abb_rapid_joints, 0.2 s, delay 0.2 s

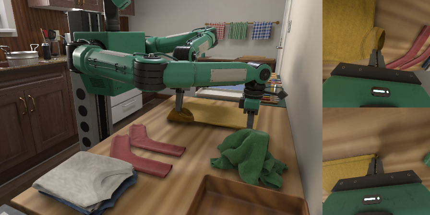R joints 87 19 -89 62 -93 88 -136, 742 -121 14, 0 1 -100, -1 -100 -1, 3. L joints 100 4 -99 98 98 -66 93, 471 -157 66, 0 -24 -97, 0 -97 24, 3. Torso joints 501. Base. Camera 775 -951 352, -41 86 -32, 90 43 -1
T_ROB_R: MoveAbsJ [86.5,18.9,-89.3,62.2,-92.7,87.6,-136.1], vmax, fine, tool0;
T_ROB_R: g_MoveTo 3.4;
T_ROB_L: MoveAbsJ [100.3,4.1,-99.2,98.4,98.2,-66.5,93.1], vmax, fine, tool0;
T_ROB_L: g_MoveTo 3.1;
Set_torso [501.5];
Set_base [0.0,0.0,0.0];

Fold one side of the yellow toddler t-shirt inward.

T_ROB_R: MoveAbsJ [86.3,18.6,-89.4,61.9,-92.7,87.5,-136.1], vmax, fine, tool0;
T_ROB_R: g_MoveTo 1.3;
T_ROB_L: MoveAbsJ [100.3,4.1,-99.2,98.4,98.2,-66.4,93.1], vmax, fine, tool0;
T_ROB_L: g_MoveTo 1.3;
Set_base [-0.1,0.0,0.0];
